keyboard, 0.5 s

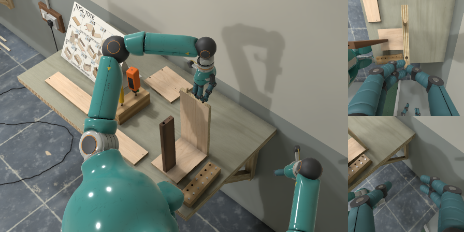R 369 1391 931, -5 85 53, 100 1 9, 60, tips 0 -39 146, 12 38 147, -12 38 147. L 77 1246 1173, 1 100 0, 75 -1 66, 0, tips 0 8 146, 12 -9 147, -12 -4 146. Base. Camera 1605, -2 76 65, 100 3 0

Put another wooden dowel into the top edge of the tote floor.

L> a1 f6 w3 i1 j1
